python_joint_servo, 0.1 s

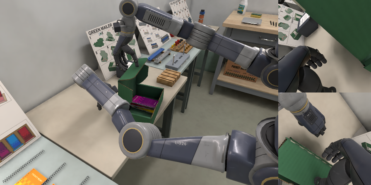R joints 1 103 -71 29 77 -104 16, 607 -70 1030, -48 -10 -87, 85 18 -50, 50, tips 15 15 124, 21 79 126, 4 79 125, -12 80 121, -27 82 110. L joints 2 78 -41 28 71 -76 -68, 688 33 867, 14 2 -99, -19 98 -1, 60, tips 15 -9 125, 21 -84 125, 4 -84 125, -13 -85 122, -27 -87 109. Torso joints 474. Base. Camera 211 515 1402, 42 -69 -59, -86 -52 0
right.servo_j([0.014, 1.806, -1.236, 0.502, 1.350, -1.811, 0.273])
right.gripper.move(0.050)
right.move_thumb(0.015, 0.015, 0.124)
right.move_index(0.021, 0.079, 0.126)
right.move_middle(0.004, 0.079, 0.125)
right.move_ring(-0.012, 0.080, 0.121)
right.move_little(-0.027, 0.082, 0.110)
left.servo_j([0.042, 1.354, -0.718, 0.486, 1.243, -1.318, -1.186])
left.gripper.move(0.060)
left.move_thumb(0.015, -0.009, 0.125)
left.move_index(0.021, -0.084, 0.125)
left.move_middle(0.004, -0.084, 0.125)
left.move_ring(-0.013, -0.085, 0.122)
left.move_little(-0.027, -0.087, 0.109)
torso.move(0.474)
base.move(0.000, 0.000, 0.000)

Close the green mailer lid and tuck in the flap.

right.servo_j([0.071, 1.777, -1.221, 0.622, 1.358, -1.819, 0.333])
right.move_thumb(0.015, 0.014, 0.124)
right.move_middle(0.004, 0.080, 0.125)
right.move_little(-0.027, 0.082, 0.109)
left.servo_j([0.041, 1.355, -0.718, 0.484, 1.243, -1.319, -1.186])
left.move_little(-0.027, -0.088, 0.109)
